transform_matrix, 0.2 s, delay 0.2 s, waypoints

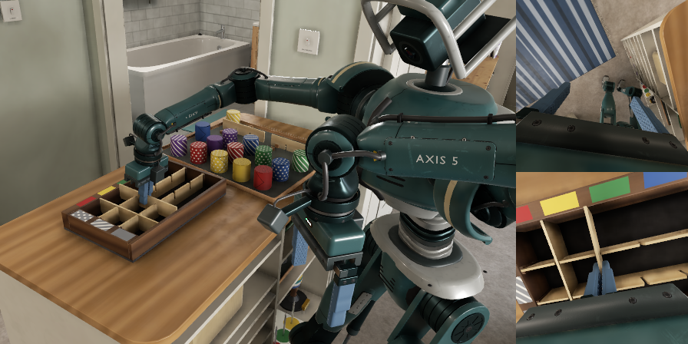R 557 -357 49, 10 -12 -99, -74 -67 1, 3. L 370 259 252, 0 0 -100, 0 -100 0, 110. Base. Camera 609 661 659, -30 -84 -46, -95 31 6
right matrix: 0.662 -0.743 0.098 0.557 -0.734 -0.669 -0.120 -0.357 0.155 0.008 -0.988 0.049; gripper: 0.003
left matrix: 1.000 0.001 0.001 0.370 0.001 -1.000 0.000 0.259 0.001 0.000 -1.000 0.252; gripper: 0.110
base: 0.000 0.000 0.000

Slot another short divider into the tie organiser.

right matrix: 0.656 -0.748 0.097 0.557 -0.740 -0.663 -0.112 -0.357 0.148 0.002 -0.989 0.040; gripper: 0.000
base: 0.000 0.000 0.001
